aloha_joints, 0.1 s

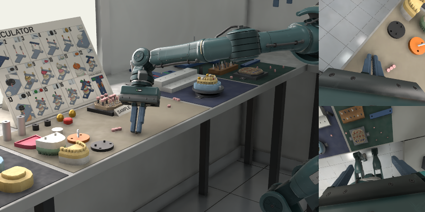R joints 143 39 -103 109 -44 97 -111, 325 -136 291, 0 0 -100, 0 -100 0, 110. L joints 107 78 -122 70 -114 87 111, 364 705 17, -25 51 -82, 90 44 0, 7. Torso joints 272. Base. Camera -544 1789 553, 57 -76 -31, -80 -61 0
[1.859, 1.359, -2.137, 1.219, -1.990, 1.522, 1.933, 0.06, 2.497, 0.672, -1.790, 1.906, -0.776, 1.700, -1.934, 1.00, 0.272, 0.000, 0.000, 0.000]

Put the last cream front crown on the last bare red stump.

[1.879, 1.366, -2.126, 1.227, -2.000, 1.547, 1.921, 0.06, 2.497, 0.673, -1.790, 1.907, -0.776, 1.700, -1.934, 1.00, 0.272, 0.000, 0.000, 0.000]
